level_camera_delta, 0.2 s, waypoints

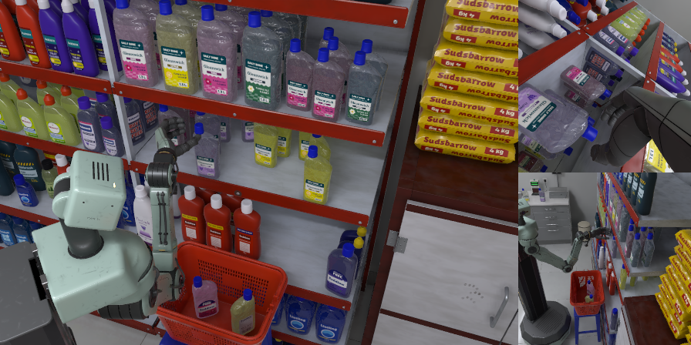R -237 962 1363, 64 7 77, -77 0 64, 52, tips 20 20 149, 27 92 150, 5 91 150, -16 92 145. Base. Camera 2247, 0 64 77, 100 0 0

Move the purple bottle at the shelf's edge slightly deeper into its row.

R501500500500500500501t500500500i500500500m500500500r500500500 B500500500
